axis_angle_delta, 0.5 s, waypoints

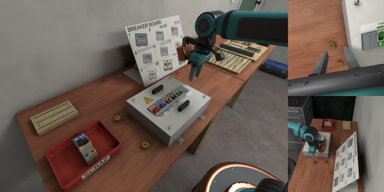R 511 -243 97, 0 1 -100, 35 94 1, 42. Base. Camera 488 373 460, 31 -69 -66, -90 -43 3

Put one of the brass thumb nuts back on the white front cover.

position: 0.0 -1.8 -7.8; rotation: -0.04 -0.01 -1.00 14.6
base: 0.0 0.0 0.0
